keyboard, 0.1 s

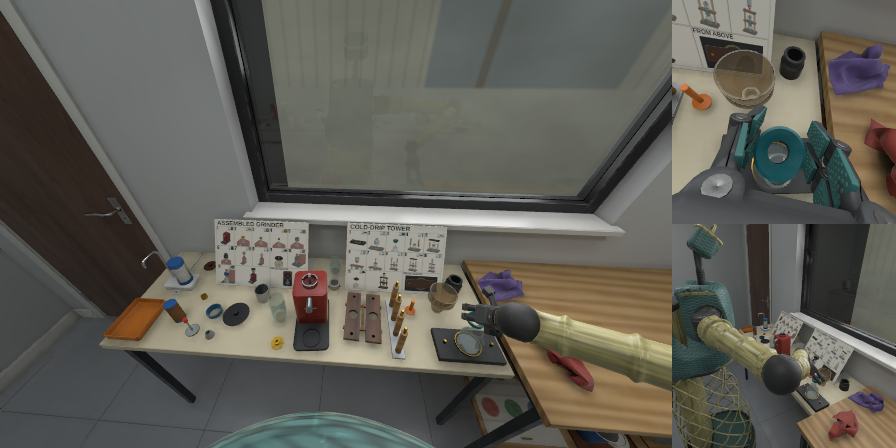R 468 693 417, 16 81 57, 96 1 -27, 56. Base. Camera 842, 0 60 80, 100 0 0

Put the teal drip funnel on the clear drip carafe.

> s2 x4
